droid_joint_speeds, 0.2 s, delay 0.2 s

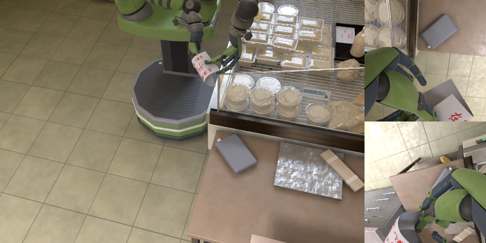R joints -25 62 48 78 87 -62 58, 648 328 1109, 83 53 -17, -6 -23 -97, 0, tips 17 36 146, 22 48 145, 6 35 68. L joints 31 18 22 83 -8 68 115, 661 371 1130, 48 -70 -53, 30 -44 85, 47, tips 16 3 144, 15 -85 144, 6 -33 81. Torso joints 431. Camera 1735 566 2183, -59 -19 -79, -23 97 -6

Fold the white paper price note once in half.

[0.21, 0.01, 0.22, 0.05, 0.17, 0.31, 0.12, 1.00, 0.000, 0.000, 0.000, 0.000, 0.000, 0.000, 0.000, 0.000, 0.000, 0.00, 0.00, 0.00, 0.00, 0.00, 0.00, 0.00, 0.60, 0.000, 0.000, 0.000, 0.000, 0.000, 0.000, 0.000, 0.000, 0.000, 0.000]
